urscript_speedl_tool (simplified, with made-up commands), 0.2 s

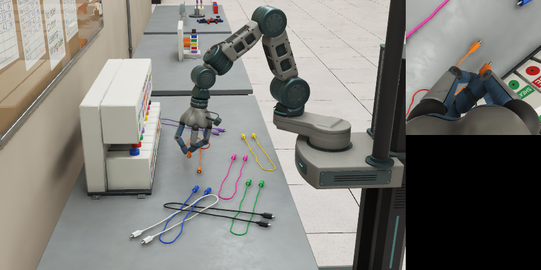R -44 729 1694, -16 98 -9, -99 -16 2, 0, tips 0 4 148, -23 0 94, 0 19 156, 14 0 121. Base. Camera 789, 0 37 93, 100 1 0

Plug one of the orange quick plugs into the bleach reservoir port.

speedl(in_tool([-0.013, 0.009, -0.020, -0.01, -0.03, 0.18]), a=5)
rq_move(255)
set_thumb([0.000, 0.000, 0.000])
set_index([0.000, 0.000, 0.000])
set_middle([0.000, 0.000, 0.000])
set_ring([0.005, 0.000, -0.014])
set_base([0.000, 0.000, 0.00])
